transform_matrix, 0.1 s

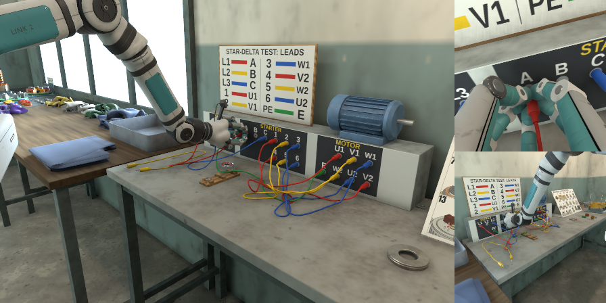R 814 340 102, 95 22 -22, -10 -45 -89, 8, tips 0 -9 141, 10 -3 145, 9 10 143, -9 9 143, -9 -3 145. Camera 290 -667 403, 40 86 -31, 91 -42 -1
matrix: 0.296 -0.104 0.950 0.814 -0.867 -0.447 0.221 0.340 0.402 -0.888 -0.222 0.102; gripper: 0.008; thumb: 0.000 -0.009 0.141; index: 0.010 -0.003 0.145; middle: 0.009 0.010 0.143; ring: -0.009 0.009 0.143; little: -0.009 -0.003 0.145

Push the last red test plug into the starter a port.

matrix: 0.296 -0.104 0.950 0.822 -0.867 -0.447 0.221 0.342 0.402 -0.888 -0.222 0.102; gripper: 0.005; thumb: 0.000 0.004 0.132; index: -0.020 0.007 0.118; middle: -0.008 -0.010 0.123; ring: 0.009 -0.011 0.123; little: 0.022 0.007 0.118
